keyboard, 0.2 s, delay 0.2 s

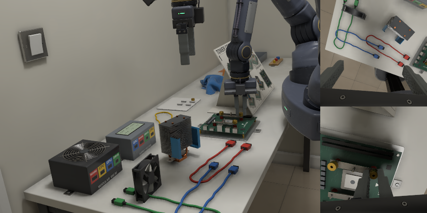R 253 445 1229, 0 100 -1, 98 0 -18, 14. L 56 157 889, 0 100 0, 20 0 98, 110. Base. Camera 500, -3 31 95, 100 10 0

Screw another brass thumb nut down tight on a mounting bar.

R> e8 z15
